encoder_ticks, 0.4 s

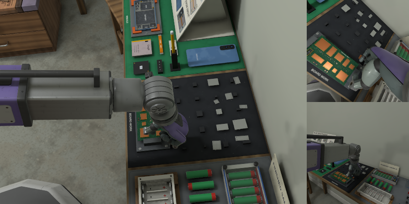R joints 12 78 143 5 -72 -1, 645 -88 35, -49 18 -85, 85 -13 -52, 23, tips 17 19 106, 17 77 105, 6 36 87, -8 31 78, -18 32 70. Torso joints 698. Base. Camera 553 -608 908, 10 58 -81, 95 -30 -10
2182,2931,143,2107,1231,2038,23,17,19,106,17,77,105,6,36,87,-8,31,78,-18,32,70,698,0,0,2048

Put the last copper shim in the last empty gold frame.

2188,2915,156,2125,1215,2049,23,16,19,106,17,77,105,6,36,87,-8,31,77,-18,33,71,698,0,0,2048
